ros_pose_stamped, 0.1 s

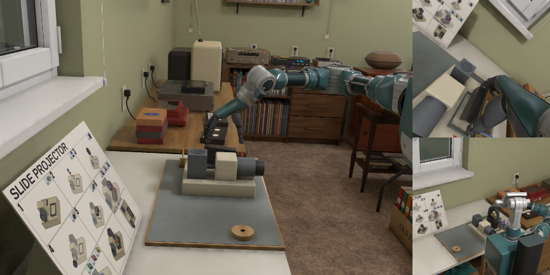R 581 -234 151, 0 2 -100, 98 18 0, 92, tips 15 -7 124, 21 101 126, 4 100 126, -13 101 122, -28 100 104. Camera 460 1011 555, 14 -94 -31, -99 -16 4
pose: {position: {x: 0.5805, y: -0.2337, z: 0.1512}, orientation: {x: -0.639, y: -0.769, z: -0.006, w: 0.006}}
gripper: {position: 0.0922}
thumb: {thumb_x: 0.0151, thumb_y: -0.0067, thumb_z: 0.1244}
index: {index_x: 0.0212, index_y: 0.1008, index_z: 0.1255}
middle: {middle_x: 0.0041, middle_y: 0.1002, middle_z: 0.1256}
ring: {ring_x: -0.0126, ring_y: 0.1007, ring_z: 0.1218}
little: {little_x: -0.0280, little_y: 0.1004, little_z: 0.1045}

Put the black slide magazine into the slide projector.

pose: {position: {x: 0.5822, y: -0.2355, z: 0.1505}, orientation: {x: -0.636, y: -0.770, z: -0.034, w: 0.034}}
gripper: {position: 0.0960}
thumb: {thumb_x: 0.0152, thumb_y: -0.0112, thumb_z: 0.1234}
index: {index_x: 0.0212, index_y: 0.1053, index_z: 0.1245}
middle: {middle_x: 0.0041, middle_y: 0.1052, middle_z: 0.1251}
ring: {ring_x: -0.0126, ring_y: 0.1057, ring_z: 0.1213}
little: {little_x: -0.0280, little_y: 0.1039, little_z: 0.1025}
